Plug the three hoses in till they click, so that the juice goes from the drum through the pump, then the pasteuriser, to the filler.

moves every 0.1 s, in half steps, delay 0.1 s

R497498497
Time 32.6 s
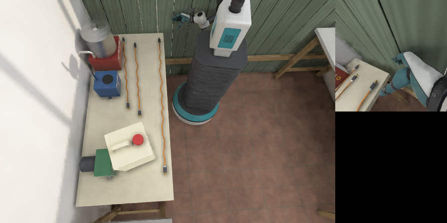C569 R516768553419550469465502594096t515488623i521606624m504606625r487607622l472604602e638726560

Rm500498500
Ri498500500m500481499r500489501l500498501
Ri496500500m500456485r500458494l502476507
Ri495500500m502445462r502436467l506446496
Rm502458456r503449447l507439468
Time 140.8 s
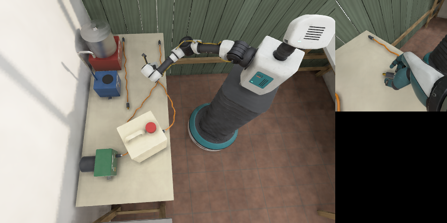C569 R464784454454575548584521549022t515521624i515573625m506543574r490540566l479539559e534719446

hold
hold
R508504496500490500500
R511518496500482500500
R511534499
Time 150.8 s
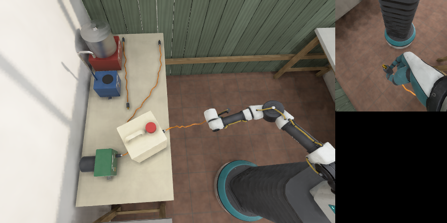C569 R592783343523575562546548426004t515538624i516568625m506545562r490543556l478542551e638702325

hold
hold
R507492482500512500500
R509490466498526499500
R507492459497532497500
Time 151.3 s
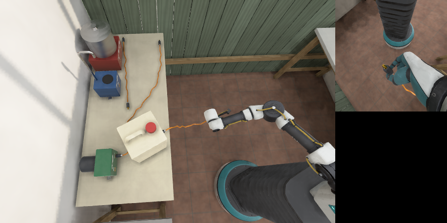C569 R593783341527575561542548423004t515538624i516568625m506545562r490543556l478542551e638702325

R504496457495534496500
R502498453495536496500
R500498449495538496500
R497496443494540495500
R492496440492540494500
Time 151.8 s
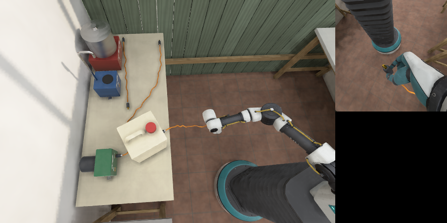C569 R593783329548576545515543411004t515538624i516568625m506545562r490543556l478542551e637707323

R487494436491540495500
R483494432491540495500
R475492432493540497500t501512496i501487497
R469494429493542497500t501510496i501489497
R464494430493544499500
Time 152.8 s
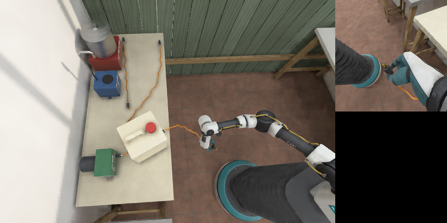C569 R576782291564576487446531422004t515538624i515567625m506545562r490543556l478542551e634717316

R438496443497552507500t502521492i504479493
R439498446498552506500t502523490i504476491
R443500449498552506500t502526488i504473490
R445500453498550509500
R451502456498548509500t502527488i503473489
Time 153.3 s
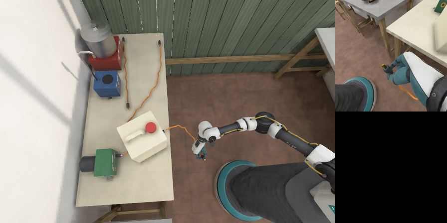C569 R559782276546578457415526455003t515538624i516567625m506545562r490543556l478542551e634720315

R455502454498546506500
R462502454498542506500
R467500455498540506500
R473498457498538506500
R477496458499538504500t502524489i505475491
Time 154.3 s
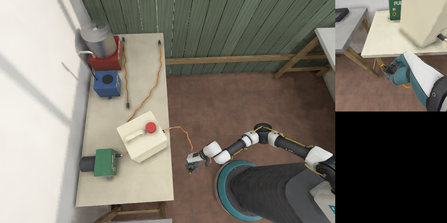C569 R539782256497579438405517527003t515538624i517567625m506545562r490543556l478542551e642739305

R482494503505550504500
R486496514506552505500t503527488
R487498523508554506500
R492500529509554508500
R495500532509552508500
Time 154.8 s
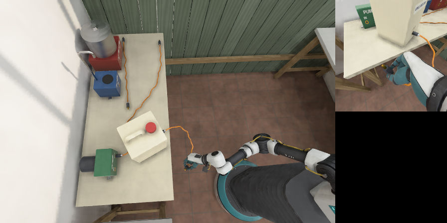C569 R534782260467581451427511568003t514538624i515567624m506545562r490543556l478542551e645750292

R501500534509550508500
R505502535511550509500
R508502535512548510500
R512502533514544508500
R515502530512538507500t503524489i504476491
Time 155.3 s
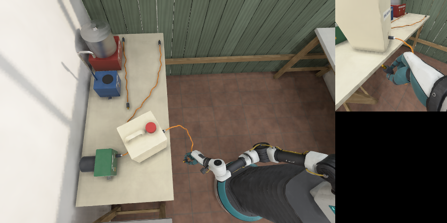C569 R533782270444580479464500593003t514538624i515567624m506545562r490543556l478542551e646756280

R516500525512536510500t504526488i505474490
R517498521512532510500t503524489i504476491
R517496517512530510500t502516494i503483495
R516494513512526510500t502510497i501488497
R515494507511522509500t502511496
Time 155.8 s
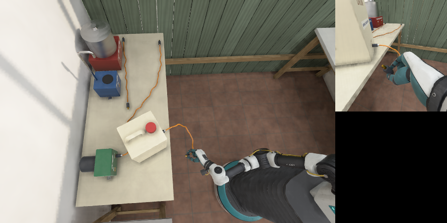C569 R537783277435576506494487599003t514538624i515567625m506545562r490543556l478542551e646758272

R510496503508512506500
R504496501503504503500i501488497
hold
hold
hold
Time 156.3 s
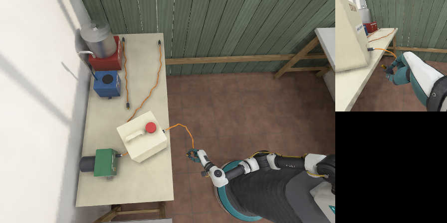C569 R538782278433573514502483598004t514538624i516567625m506545562r490543556l478542551e646759268

hold
R501498498
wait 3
B501500500
B505499500
R500496500 B511498500
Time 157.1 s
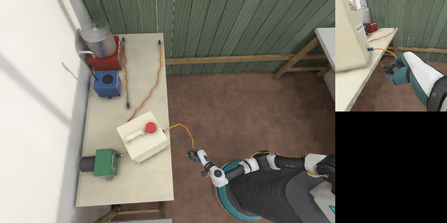C569 R538782278433573514502483598004t514538624i516567625m506545562r490543556l478542551e646759268

B517497500
B523496500
B528495500
B533495500
B537494499
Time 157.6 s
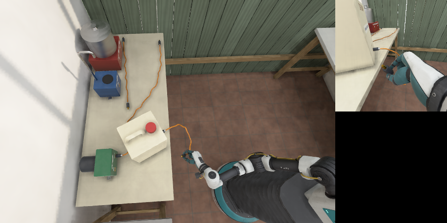C569 R528782276433573514502483598004t514537624i516567625m506545562r490543556l478542551e636759265

B541493499
B544492500
B546492500
B549492500
B550492500
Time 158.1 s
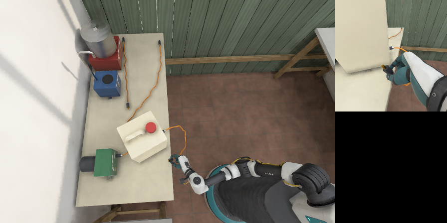C569 R506782268433573514502483598004t514537624i516567625m506545562r490543556l478542551e614759258

B551491500
B552491499
R501498498 B551491499
B550491500
B548492500
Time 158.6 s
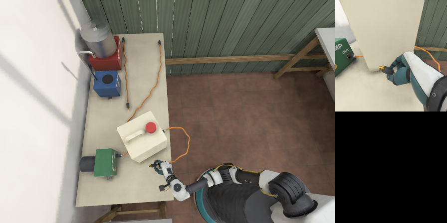C569 R479782260434573515503483598004t514538624i516567625m506545562r490543556l478542551e587759249

B545492500
B541493500
B538494499
Rt503512497 B534494499
B529495500
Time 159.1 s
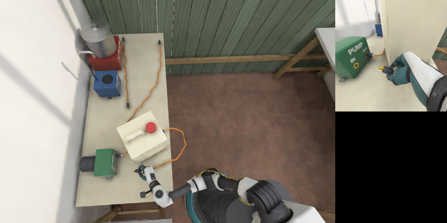C569 R456783252434573515503483598004t514538624i516567625m506545562r490543556l478542551e564759241

B524496500
B518497500
B512498500
B507499500
hold
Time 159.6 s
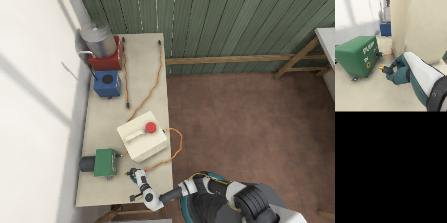C569 R444783248434573515503483598004t514537625i516567625m506545562r490543556l478542551e552759238

hold
hold
hold
hold
R495516503496500499500
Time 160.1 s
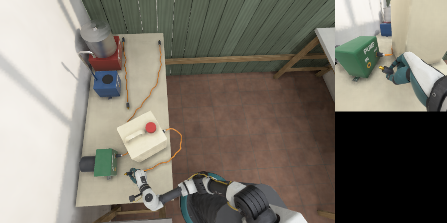C569 R444782248433573515503483598004t515537625i516567625m506545562r490543556l478542551e552759237

R488536511493500499500
R486544514490498500500
R487540513490498500500t503514494i502487496
R488532511t502512495i501489497
R491522508
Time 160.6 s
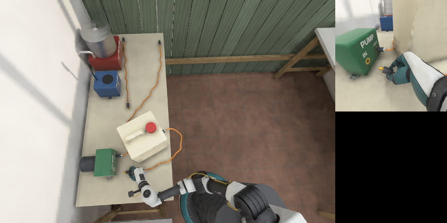C569 R441792251434575509502489599004t515537625i516567625m506545562r490543556l478542551e550758238

R496510505
R499498502
R488480508504500501500
R478466518509502502500
R474460520509502502500
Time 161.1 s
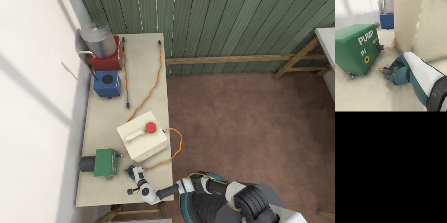C569 R438794253434574510502489599004t515538624i515567625m506545562r490543556l478542551e548757238

R479466517509502502500
R487478510
R497490503
hold
hold
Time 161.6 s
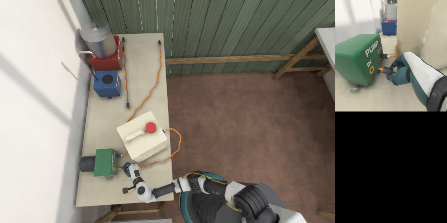C569 R433788257433573515503483598003t515538624i515567625m506545562r490543556l478542551e543755238

hold
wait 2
R498496499501500496500
R495496496502498488500
R491496495500498487500
R493498497500500487500
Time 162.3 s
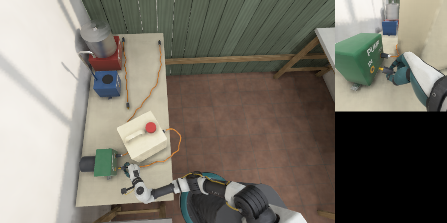C569 R432788256437576515502482598004t515538624i515567625m506545562r490543556l478542551e542754238

R493496497500500487500
R494496495500498487500
R494496495500498487500
R495498496502500488500
R497496497501500493500t500511497i502488497
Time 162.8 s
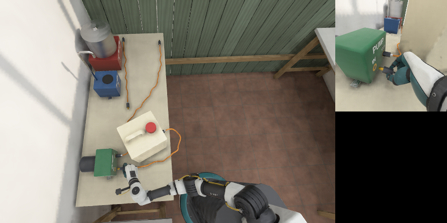C569 R430788255446583514499482598004t515538624i515567625m506545562r490543556l478542551e537752235

hold
hold
hold
Rt502512496
hold
hold
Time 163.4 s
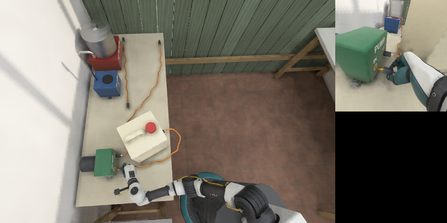C569 R430789255448584514498482598004t514537624i515567625m506545562r490543556l478542551e535751234

R494492498501502498500
R486488499501504496500t501511496i502489497
R484490497500504497500
R487494497
R488492496
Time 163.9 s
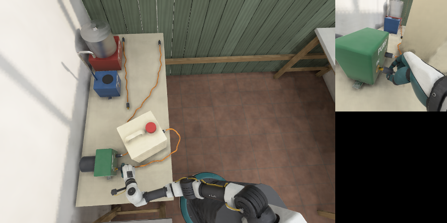C569 R427787255450585516500482598004t514537624i516567625m506545562r490543556l478542551e532749231

R488486493500502497500
R489488491t503513496i501487497
R491492492502502501500t505515495i502484495
R495494496500502503500t507518493i503482494
Rt507520492i503479493
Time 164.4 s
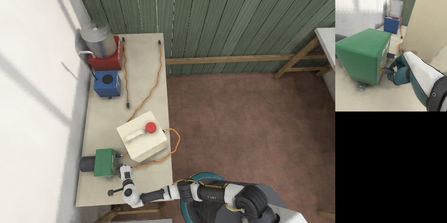C569 R425787255452586517502482598003t511538624i515567625m506545562r490543556l478542551e528746228

R497494497t508523491i504477492
Rt508523490i503476491
hold
hold
Rt509523490
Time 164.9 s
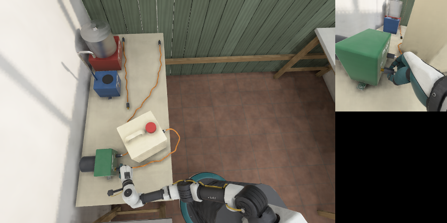C569 R425786254451586517503482598003t512538624i515567624m506545562r490543556l478542551e528746228

hold
R498494496t510531485i506469487
R501492493500496500500t510533484i506468486
R502492491t510533483i506467485
hold
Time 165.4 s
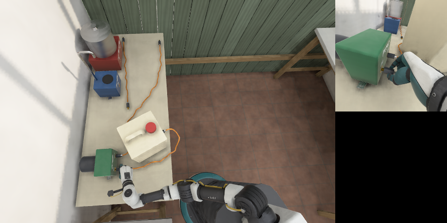C569 R425786254452586516501482598002t513539624i515567624m506545562r490543556l478542551e528746228

R497492495
R492492494500504503500
R491492492499506504500
R488494493499506504500
R489494494500504503500
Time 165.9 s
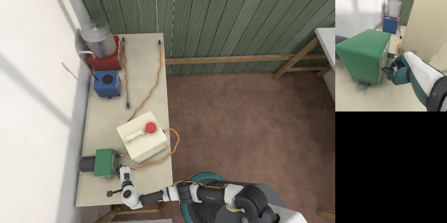C569 R424786253451586518505482598002t514539624i516567625m506545562r490543556l478542551e527745227

hold
hold
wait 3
R489492494499500504500t510532483
R485490493499502504500
R482490491499504504500
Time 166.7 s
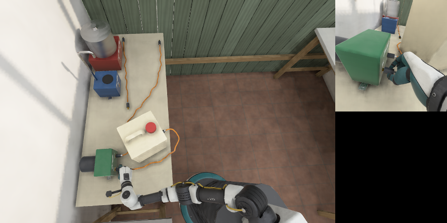C569 R424786253451585519507482598002t512539623i516567625m506545562r490543556l478542551e525744225

R482492491501506506500
R482492491t513532484
Rt509533482
hold
hold
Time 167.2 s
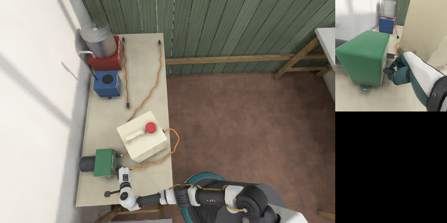C569 R423786253451584522512481598001t510540623i516568625m506545562r490543556l478542551e522741223

R483492492499500504500
R482492491499502504500
R480492487498502506500
R480492487498502506500
R480492489499500504500
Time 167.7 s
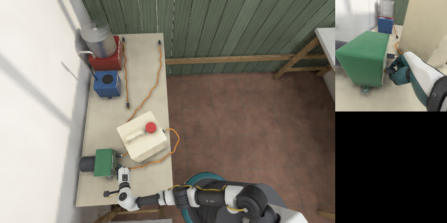C569 R422786253451584523516482597000t507542622i515569625m506545562r490543556l478542551e520739221

hold
R483492489t513530484i505465485
hold
hold
R495494491499492502500
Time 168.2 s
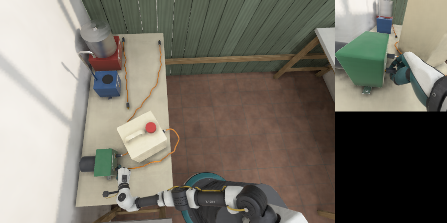C569 R422786253451584524518482597000t505544621i516569625m506545562r490543556l478542551e519737220

R503496490500488500500
R502496491
hold
R493494489499500502500
R490496487499504504500
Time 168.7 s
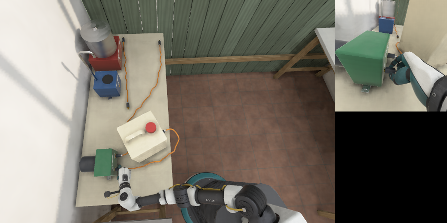C569 R422786253450584523514482597000t508543622i518570625m506545562r490543556l478542551e522741222

R486496486499506504500
R483494486499506504500
R480494487499504504500t511528485
R480496487498504506500
R480494487
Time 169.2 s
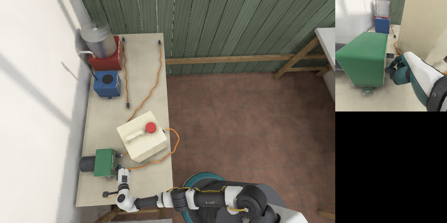C569 R422786253450583527522482596000t506545621i517570625m506545562r490543556l478542551e518735218

R483494486
hold
hold
hold
R495494491500490500500
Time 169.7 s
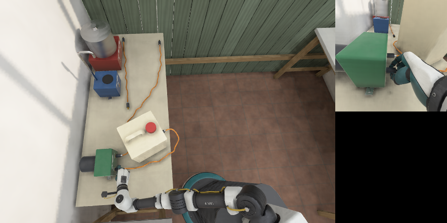C569 R420786253450582527524483596000t505545621i517571625m506545562r490543556l478542551e516733217

R501494493500486497500
R505494494500486497500
R505494494498490499500
R505492494500494500500
R503492493
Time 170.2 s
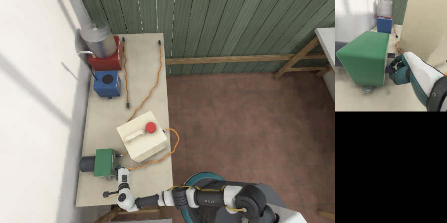C569 R421786253450583524517483597000t508544621i518570625m506545562r490543556l478542551e521739221

hold
hold
Rt509529484
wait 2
R505492494500496500500
R508492493498494499500
hold
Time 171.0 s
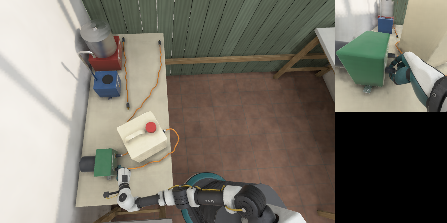C569 R422786253450583523516482597000t509544622i518570625m506545562r490543556l478542551e522740221

R505492494500498500500
Rt507529484i502464485
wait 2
Rt503516493i500481494
Rt501500500i501500500
Rt501498500i501502500
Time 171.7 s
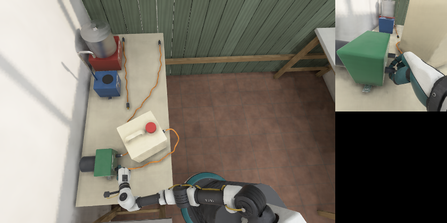C569 R422786253450583522514482597000t509543622i518571625m506545562r490543556l478542551e522741222

R507494495t501496500i501503500
Rt500495500i500503500
hold
hold
hold
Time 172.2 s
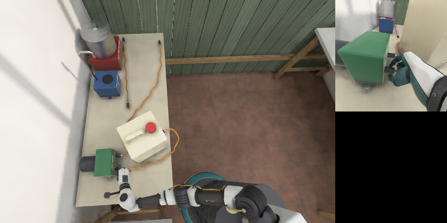C569 R422786252450583522514483598007t509538622i519576626m506545562r490543556l478542551e523741222

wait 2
Rt502489502i499498500m500499504r500498504l500499503
Rt504488502i498496500m500499506
Rt504489502i497494500r500498507l501498506
Ri499495500m500500506
Ri499495499m500499504l501499503
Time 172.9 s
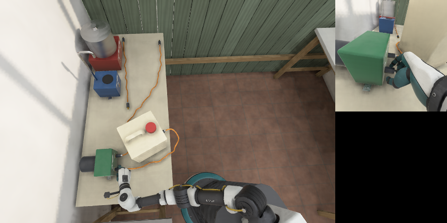C569 R422786252450583522514482597017t512527624i517574626m506544567r490541560l478540554e523741222

Ri499495499
R511486493t501496500i499498499m500500502r500500502l500500501
R523464485i499498499m500500502l500500502
R535450479499494504500t501492500i499503499m500500502
R543446478497484507500t501494500m500500502r500499501
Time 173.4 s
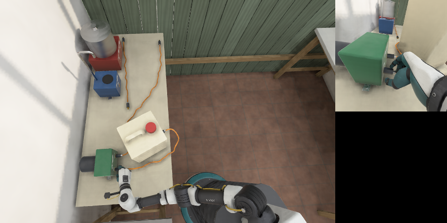C569 R424783251450583522514483598020t514522624i515572625m506544572r490541564l479539558e525743223

R541458484496474512500t501492500i500508501
R533476488493464515500r500500501
R527490491491458518500t500493500i500508500
R523494493489456520500t500495500i500505500
R523494493488454518500t500493500i500507500
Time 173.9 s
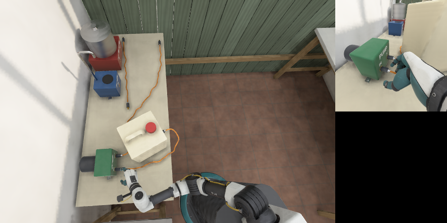C569 R432775246437578503490488599034t515513624i515581626m506544574r490540566l479539559e542754238

R525492492486454517500
R525492492485456516500t500493500i500507500
R522492492483456515500
R519494492483458512500t500494500i500506500
R516496493485464509500t500496500
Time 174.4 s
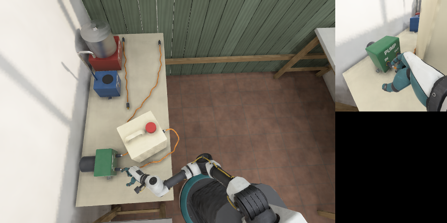C569 R438773243432565466452496588049t515503624i515591626m506544574r490540566l479539559e558750265

R512496494488476506500
hold
hold
hold
hold
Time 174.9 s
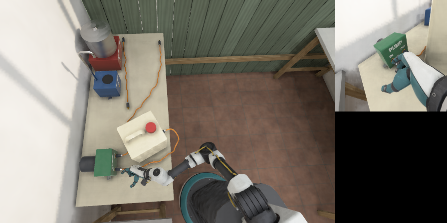C569 R441773241437559449437500578054t515499624i515594626m506544574r490540566l479539559e561743276

hold
hold
hold
R498498499
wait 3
B498501500
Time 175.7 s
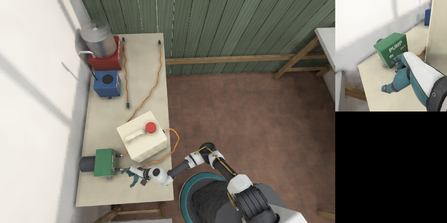C569 R440773241437559449437500578054t515499624i515594626m506544574r490540566l479539559e561743276

B490502499
B478505498
B467507498
B457509497
B449511496
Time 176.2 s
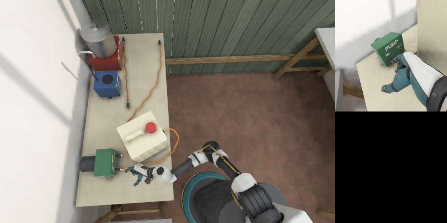C569 R448773244437559449438500578054t515499624i515594626m506544574r490540566l479539559e570742279

B444513495
B439514495
B437514495
B437514495
B439513495
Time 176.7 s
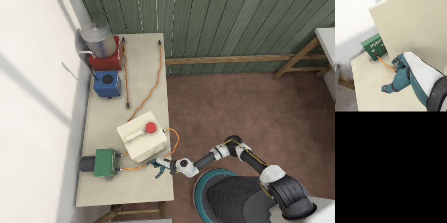C569 R481773255436559450439500579054t515499624i515594626m506544574r490540566l479539559e603743287

B443512495
B450511496
B458510497
B468508497
B478505498
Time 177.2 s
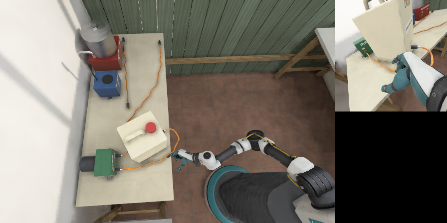C569 R512772266435558451440500580054t515499624i515594626m506544574r490540566l479539559e633743295

R495500496 B490502499
B499496498
B504486492
B506475485
B507465479
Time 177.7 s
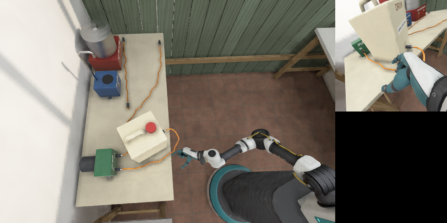C569 R517772270434559453441500581054t515499624i515594626m506544574r490540566l479539559e639743299

B508458475
B508454473
B508453472
B508457474
B507464478
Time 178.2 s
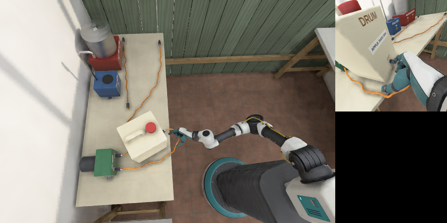C569 R511773306430559459449501586054t515499624i515594626m506544574r490540566l479539559e635743322

B505474484
B503485491
hold
hold
hold
